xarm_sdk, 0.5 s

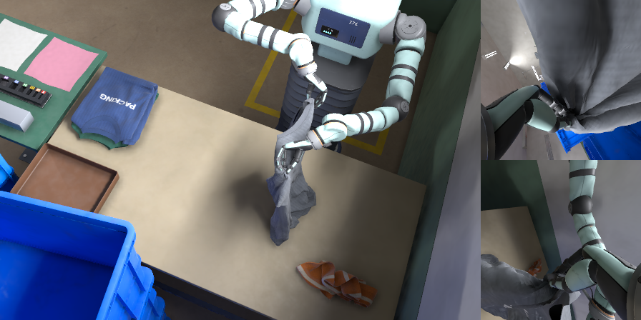R 422 10 1307, 55 2 -84, -2 100 1, 0, tips 13 30 105, 18 42 105, 5 43 106. L 692 13 1306, 87 1 -50, -2 100 0, 0, tips 13 -31 105, 19 -43 106, 2 -45 105. Base. Camera 1418 100 2671, -45 -15 -88, -39 92 5
right.set_servo_cartesian([422.4, 10.3, 1306.6, 179.5, 33.3, -179.1])
right.set_gripper_position(0)
right.move_thumb(13.3, 29.9, 105.4)
right.move_index(17.7, 41.6, 105.3)
right.move_middle(5.0, 42.7, 105.8)
left.set_servo_cartesian([692.4, 13.5, 1305.8, -180.0, 60.1, -179.0])
left.set_gripper_position(3)
left.move_thumb(12.5, -30.9, 105.1)
left.move_index(18.6, -42.8, 105.7)
left.move_middle(2.4, -44.8, 104.8)
base.move(0.0, 0.0, 0.0)

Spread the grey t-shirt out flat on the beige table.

right.set_servo_cartesian([423.6, -46.5, 1249.9, 179.4, 26.6, -179.0])
right.move_thumb(16.9, 63.0, 88.7)
right.move_index(15.1, 19.9, 93.5)
right.move_middle(4.1, 31.4, 99.1)
left.set_servo_cartesian([693.2, -43.4, 1249.6, -180.0, 60.2, -179.1])
left.set_gripper_position(0)
left.move_thumb(16.8, -62.6, 88.3)
left.move_index(14.7, -20.9, 94.7)
left.move_middle(4.4, -36.3, 100.2)
base.move(0.1, 0.2, 0.0)
